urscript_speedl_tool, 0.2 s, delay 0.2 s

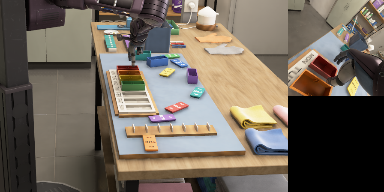R -12 683 1879, 0 100 0, -11 0 99, 49, tips 12 8 104, 20 70 105, 6 70 105, -8 34 51, -18 34 46. Base. Camera 773, 2 41 91, 100 -5 0

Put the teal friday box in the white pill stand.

speedl(in_tool([-0.063, 0.238, 0.001, -0.01, -0.02, 0.11]), a=5)
rq_move(97)
set_thumb([0.000, 0.000, 0.000])
set_index([0.000, 0.000, 0.000])
set_middle([0.000, 0.000, 0.000])
set_ring([0.000, 0.000, 0.000])
set_little([-0.002, 0.000, 0.008])
set_base([0.000, 0.000, 0.00])
